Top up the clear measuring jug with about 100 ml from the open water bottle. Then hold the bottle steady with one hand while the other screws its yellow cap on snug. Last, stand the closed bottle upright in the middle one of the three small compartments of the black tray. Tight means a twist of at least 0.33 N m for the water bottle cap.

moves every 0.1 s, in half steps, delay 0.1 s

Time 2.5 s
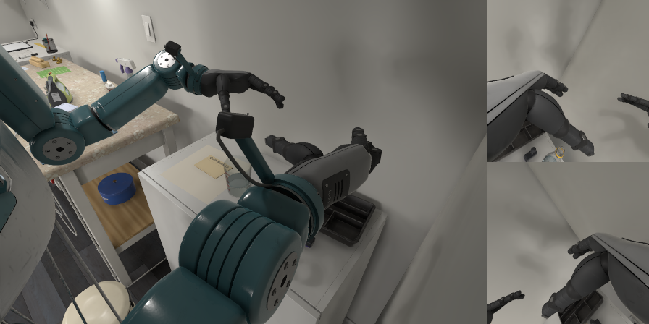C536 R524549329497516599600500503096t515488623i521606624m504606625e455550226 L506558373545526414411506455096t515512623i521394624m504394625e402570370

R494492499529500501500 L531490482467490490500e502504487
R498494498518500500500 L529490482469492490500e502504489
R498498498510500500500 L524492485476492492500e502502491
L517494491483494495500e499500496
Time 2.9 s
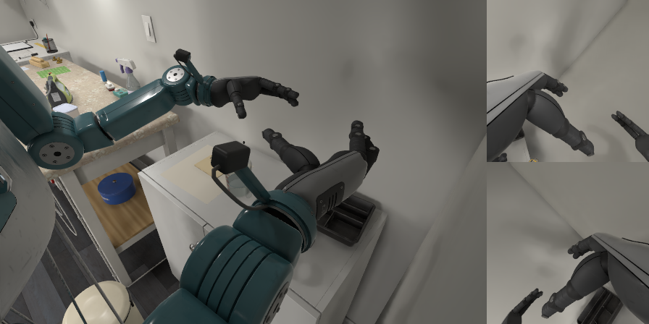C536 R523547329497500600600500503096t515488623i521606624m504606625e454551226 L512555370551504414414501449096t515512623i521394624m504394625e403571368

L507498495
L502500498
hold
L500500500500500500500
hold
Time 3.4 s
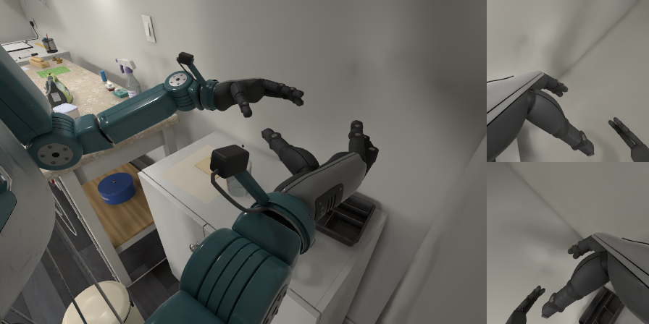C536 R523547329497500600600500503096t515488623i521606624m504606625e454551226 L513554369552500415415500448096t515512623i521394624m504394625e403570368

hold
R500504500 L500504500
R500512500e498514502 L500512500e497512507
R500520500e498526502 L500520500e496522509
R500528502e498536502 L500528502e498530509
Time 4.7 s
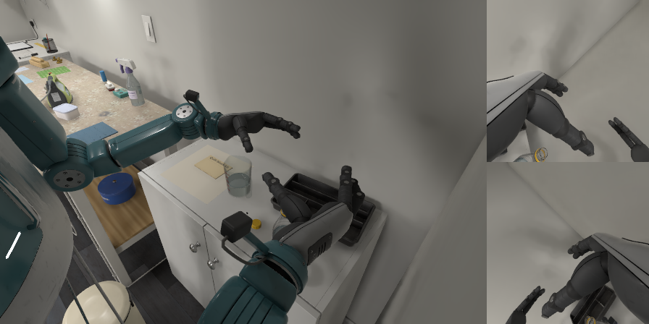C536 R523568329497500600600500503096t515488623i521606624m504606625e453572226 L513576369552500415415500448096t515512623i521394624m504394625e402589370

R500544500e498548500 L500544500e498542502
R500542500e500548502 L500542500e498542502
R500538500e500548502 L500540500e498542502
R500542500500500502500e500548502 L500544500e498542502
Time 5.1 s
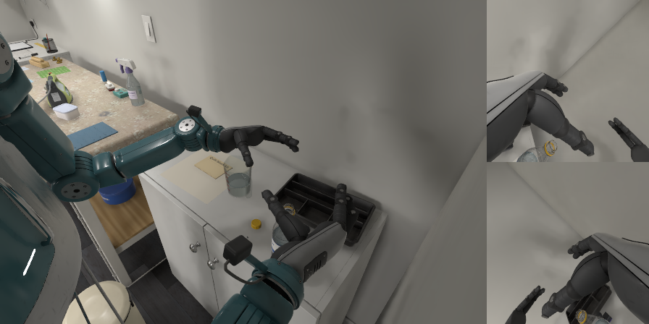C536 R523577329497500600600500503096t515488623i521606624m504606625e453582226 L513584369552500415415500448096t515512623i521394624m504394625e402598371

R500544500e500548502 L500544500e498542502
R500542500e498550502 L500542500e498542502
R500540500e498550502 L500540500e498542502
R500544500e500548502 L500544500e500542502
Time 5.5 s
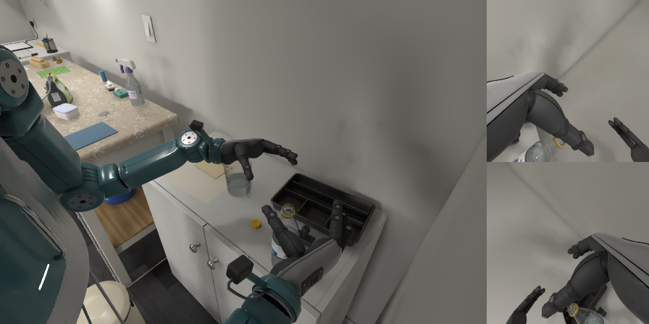C536 R523586329497500600600501503096t515488623i521606624m504606625e453592227 L513593369552500415415500448096t515512623i521394624m504394625e401607371

R500544500e500548502 L500544500e500542502
R500542500e500550502 L500542500e500542502
R500540500e500550502 L500540500e500542502
R500540500e498550502 L500538500e501542504
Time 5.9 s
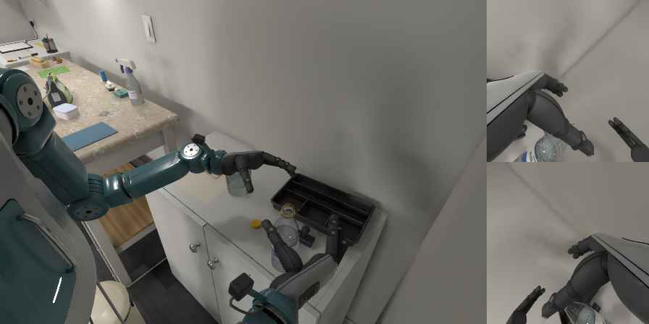C536 R523595329497500600600501503096t515488623i521606624m504606625e453603227 L513603369552500415415500448096t515512623i521394624m504394625e401616372

R500542500e498550502 L500542500e500542502
R500542500e498550502 L500542500e500542502
R500542500e500550502 L500544500e500542502
R500544500e500550502 L500542500e499542504
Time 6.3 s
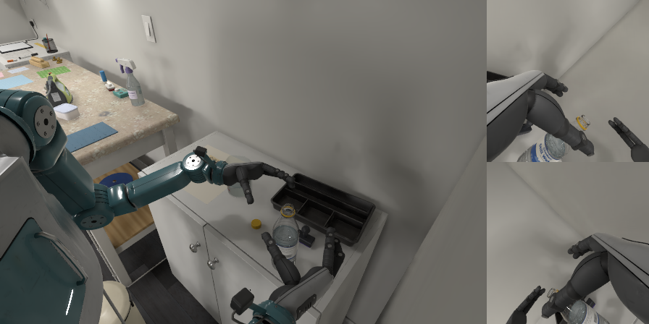C536 R523604329497500600600501503096t515488623i521606624m504606625e453613227 L513611369552500415415500448096t515512623i521394624m504394625e401624372

R500544500e500552502 L500544500e498542502
R500542500e498552502 L500542500e500542502
R500542500e498552502 L500542500e500542502
R502544500e500552502 L500542500e500542502
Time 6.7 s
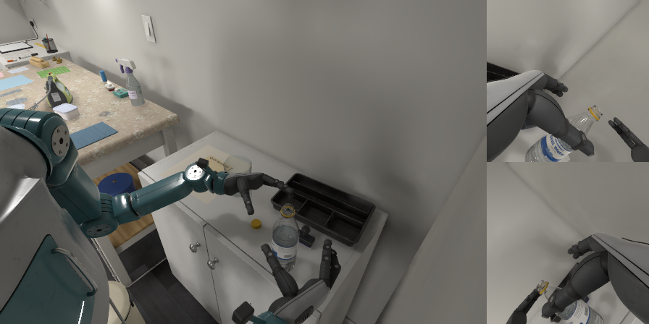C536 R523613329497500600600500503096t515488623i521606624m504606625e452624228 L513620369552500415415500448096t515512623i521394624m504394625e401633373

R500542500e500552502 L500542500e498542502
R500540500e498552502 L500542500e498542502
R500540500e499552504 L500540500e498540502
R500540500e499552504 L500540500e498540502
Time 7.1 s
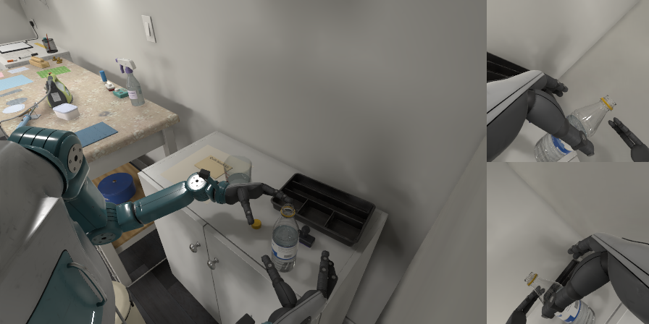C536 R523621329497500600600501503096t515488623i521606624m504606625e452635228 L513629369552500415415500448096t515512623i521394624m504394625e401642373

R500536500e499552504 L500536500e499540504
R498528500e499552506 L500528500e499538506
R498518500e499538504 L500520500e499528506
R500510500e500520502 L500512500e499514504
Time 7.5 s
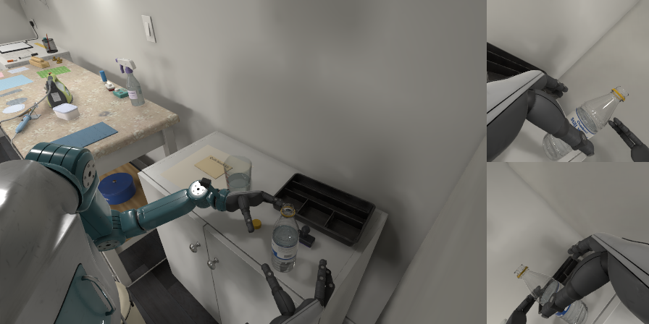C536 R523627329497500600600500503096t515488623i521606624m504606625e452645229 L513635369552500415415500448096t515512623i521394624m504394625e400649374

R500504500500500498500 L498504500e498504502
Le498500500
R500502500500500500500
hold
hold
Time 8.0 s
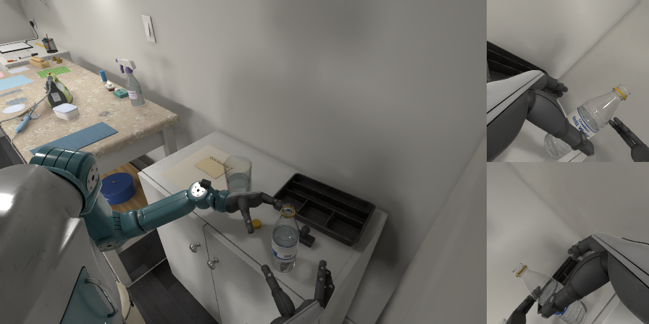C536 R523628329497500600600500503096t515488623i521606624m504606625e452646229 L513635369552500415415500448096t515512623i521394624m504394625e400650375

L502502498
L507500493t500496501i500505501m500505500
L513500483
R500502500 L522500467i500505501m500505500
L531500451t500494500i500505500m500505500
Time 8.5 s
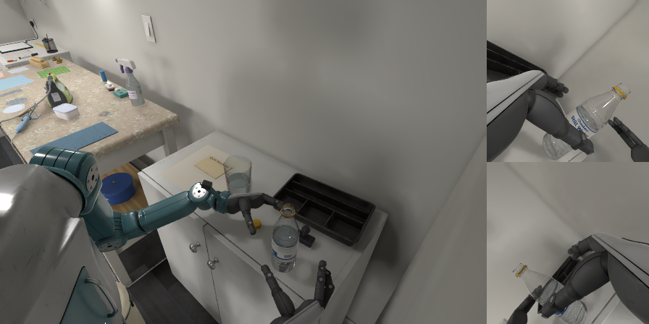C536 R523628329497500600600500503096t515488623i521606624m504606625e452646229 L515635367552500415415500448095t515509624i521399625m504398625e402650374

L536500444m500505500
L536500444t500492502i500505501m500502500
L531500451t500499500i500501500m500502500
L527500460e521504492
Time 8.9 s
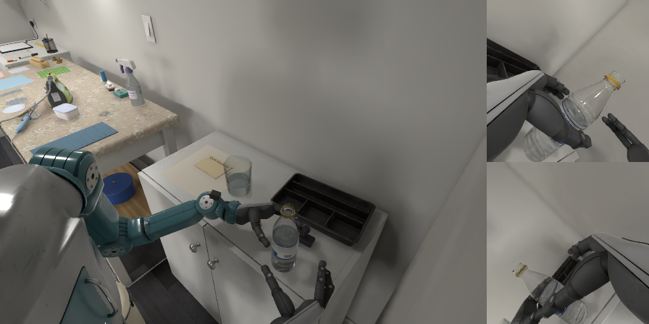C536 R523628329497500600600500503096t515488623i521606624m504606625e452646229 L522635356552500415415500448084t515502625i521404626m504402625e408652369

L519500470t500501499e513500504
L512502479e508498509
L506502489e505498505
hold
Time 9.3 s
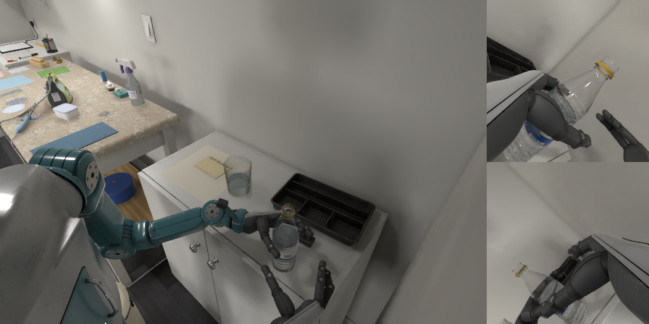C536 R523628329497500600600500503096t515488623i521606624m504606625e452646229 L526635350552500415415500448084t515503624i521404626m504403625e410652370

L500500500
L500500500
hold
Lt500495500i500504500m500505500
hold
Lt500495500i500504500m500505500
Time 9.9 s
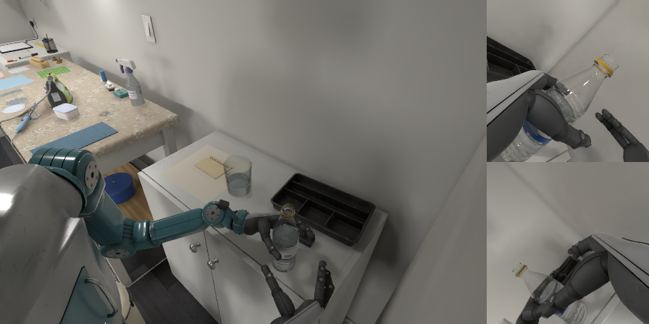C536 R523628329497500600600500503096t515488623i521606624m504606625e452646229 L526635350552500415415500448080t515500624i521406626m504406625e410652370

Lt500495500i500504500m500505500
Lt500495500i500504500m500505500
Lt500495500i500504500m500505500
Lt500495500i500505500m500505500
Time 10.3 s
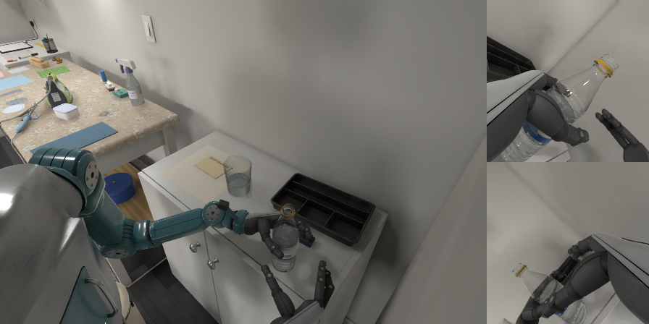C536 R523628329497500600600500503096t515488623i521606624m504606625e452646229 L526635350552500415415500448068t516494624i521411625m504412625e410652370

Lt500495500i500505500m500505500
Lt500496500i500505500m500505500
Lt500496500i500505500m500505500
Lt500496500i500505500m500505500
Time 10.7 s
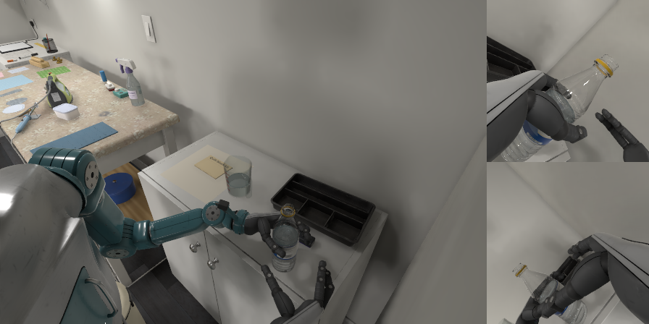C536 R523628329497500600600500503096t515488623i521606624m504606625e452646229 L526635350552500415415500448057t516489624i521417625m504417625e410652370

Lt500496500i500505500m500505500
Lt500496500i500505500m500505500
Lt500496500i500505500m500505500
Lt500501500i500505500m500505500
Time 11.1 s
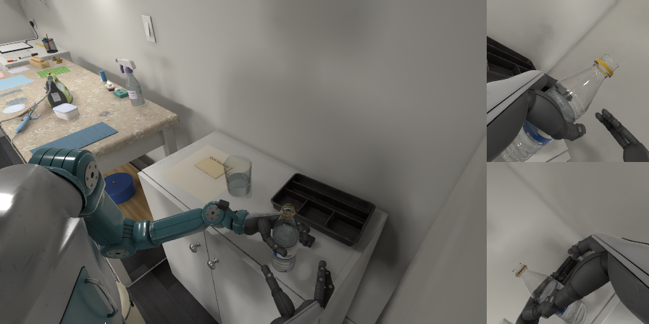C536 R523628329497500600600500503096t515488623i521606624m504606625e452646229 L526635350552500415415500448048t516485624i521423626m504423625e410652370

Li500505500m500505500
Li500505500m500505500
Li500501500m500505500
Lm500505500
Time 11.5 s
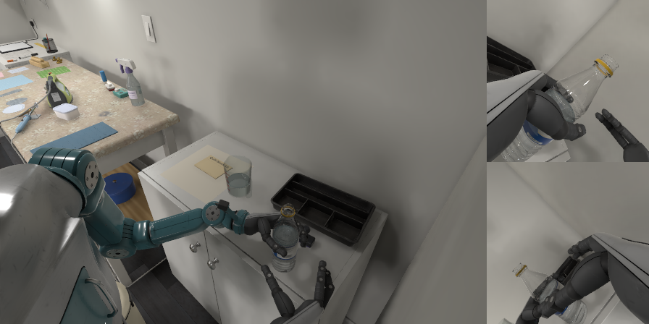C536 R523628329497500600600500503096t515488623i521606624m504606625e452646229 L526635350553500415415500447044t516487624i521428626m504429625e410652370

Li500499500m500505500
Lm500505500
Lm500505500
Lm500505500
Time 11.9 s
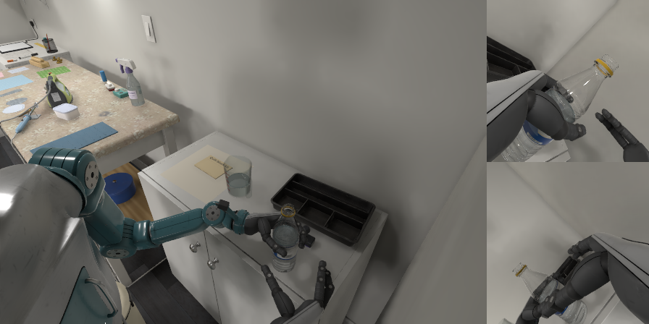C536 R523628329497500600600500503096t515488623i521606624m504606625e452646229 L526635350552500415415500448041t516487624i521427626m505435625e410652370

Lm500505500
Lt500497500i500502500m499500500
Lt500488499i500507499m500502499
Lt501479497i500512497m500505497
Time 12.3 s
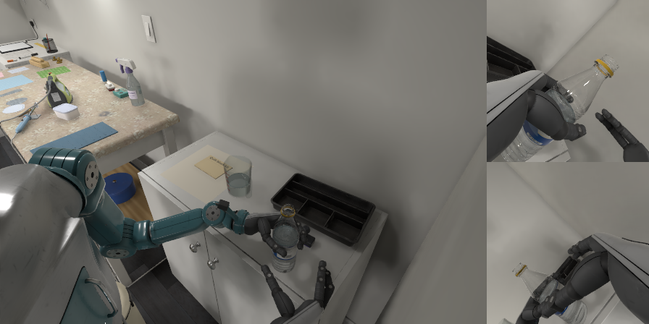C536 R523628329497500600600500503096t515488623i521606624m504606625e452646229 L526635350552500415415500448039t516487624i521427626m504438626e410652370

Lt501475495i500515496m500508496
hold
Lt501481496i499514497m500509497
Lt501484497m501509497
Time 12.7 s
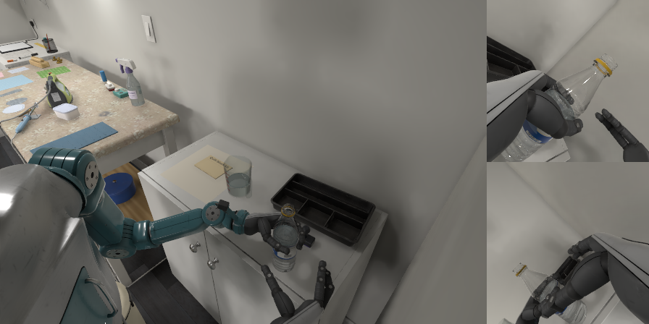C536 R523628329497500600600500503096t515488623i521606624m504606625e452646229 L526635350553500415415500447024t516476622i521433624m504440624e410652370

hold
hold
hold
hold
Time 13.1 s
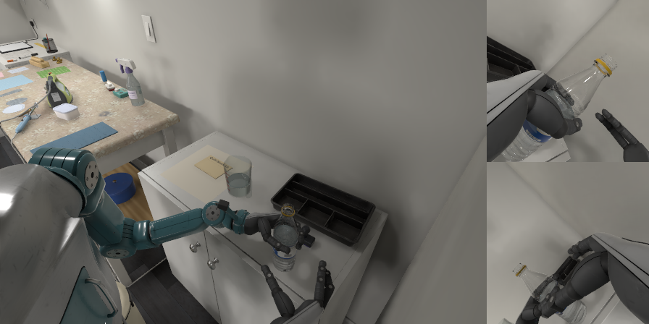C536 R523628329497500600600500503096t515488623i521606624m504606625e452646229 L526635350552500415415500448022t516476623i521434624m505442624e410652370

hold
hold
hold
hold
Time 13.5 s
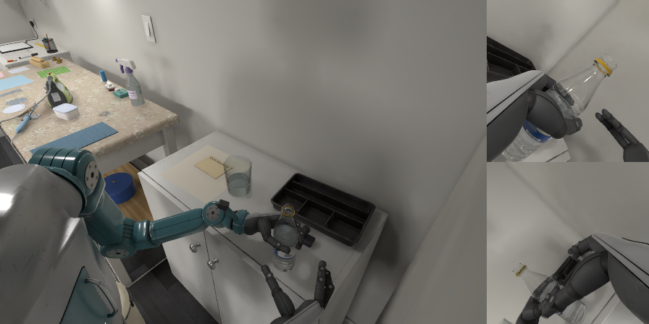C536 R523628329497500600600500503096t515488623i521606624m504606625e452646229 L526635350552500415415500448022t516476623i521434624m505442624e410652370

hold
hold
hold
hold
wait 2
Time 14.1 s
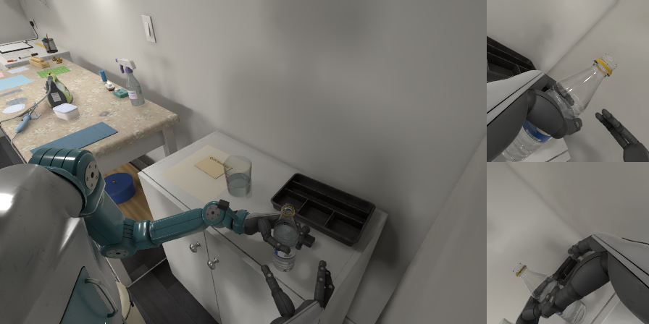C536 R523628329497500600600500503096t515488623i521606624m504606625e452646229 L526635350552500415415500448022t516475623i521435624m505442624e410652370

hold
hold
hold
L500486500
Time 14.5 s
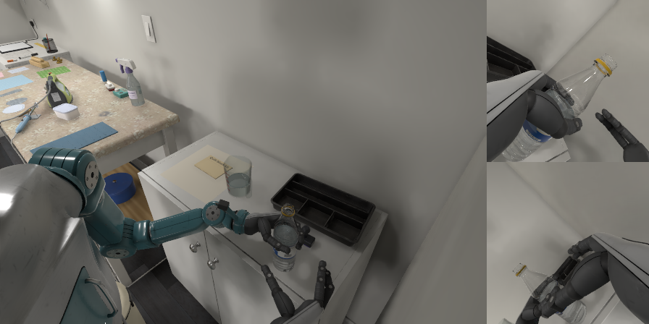C536 R523628329497500600600500503096t515488623i521606624m504606625e452646229 L526635350552500415415500448022t516475623i521435624m505442624e410652370

L497472505
L486450523504498497500
L472436544508498498500
L459430563510496498500
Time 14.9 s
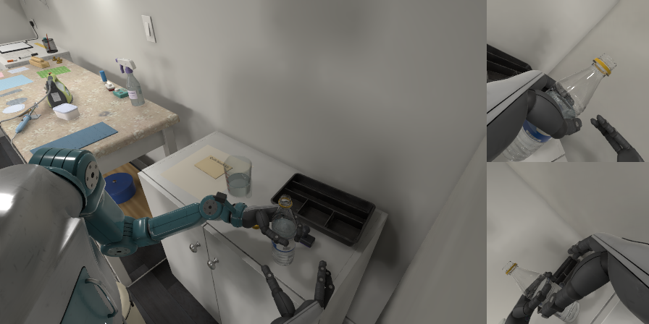C536 R523628329497500600600500503096t515488623i521606624m504606625e452646229 L523627354553502415415502447022t515475623i521435624m505442624e409651373

L453434572512496498500
L450436577513494495500
L452438579513494495500
L455442582518494497500
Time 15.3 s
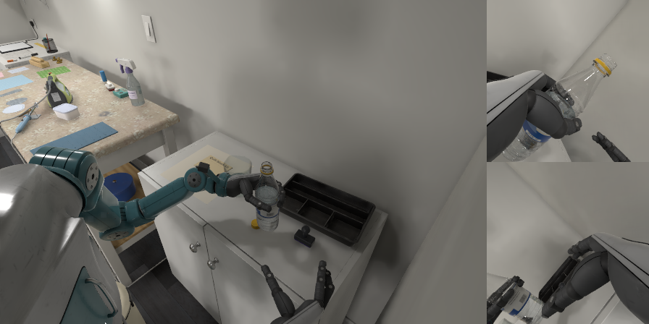C536 R523628329497500600600500503096t515488623i521606624m504606625e452646229 L513614370557508418418509444022t515475623i521435624m505442624e402646385

L460448587522492496500e477470547
L465454592525490493500
L470460598527490493500
L476464598531488492500
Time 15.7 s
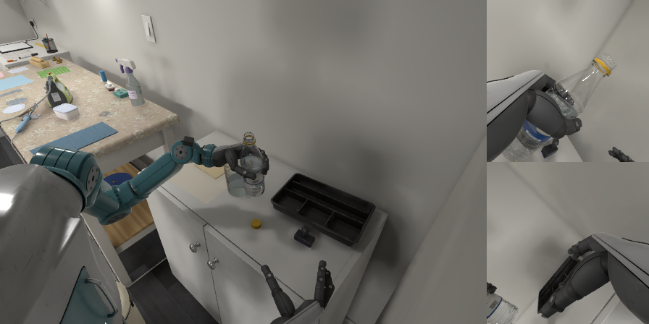C536 R523628329497500600600500503096t515488623i521606624m504606625e452646229 L506604389562519424422522441022t515475623i520435624m505442624e398640394

L481472600533486492500
L486478596535486491500
L490486594537486493500
L492494595537486493500
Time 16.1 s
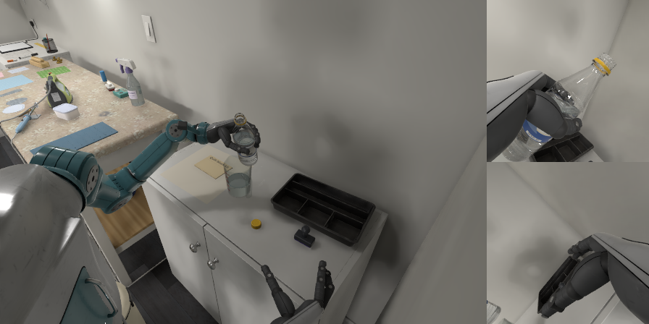C536 R523628329497500600600500503096t515488623i521606624m504606625e452646229 L503600410571532437429541442022t515476623i520435624m505442624e398635400

L492504597535486493500
L493518599533486492500
L490530598531488492500
L491548591526490495500
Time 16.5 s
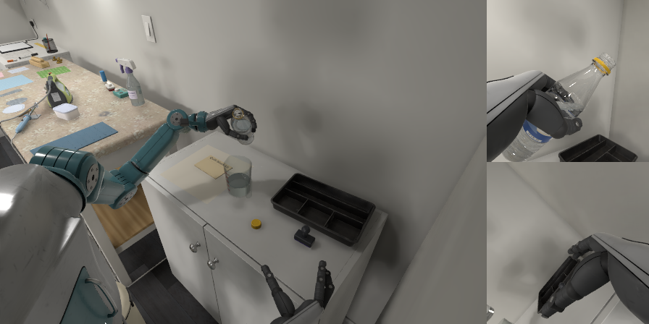C536 R523628329497500600600500503096t515488623i521606624m504606625e452646229 L502604431578541452437557447022t516476623i520435624m505442624e402635401

L492560585520492496500
L495574576514494497500
L493582571512496500500
L492586565510496500500
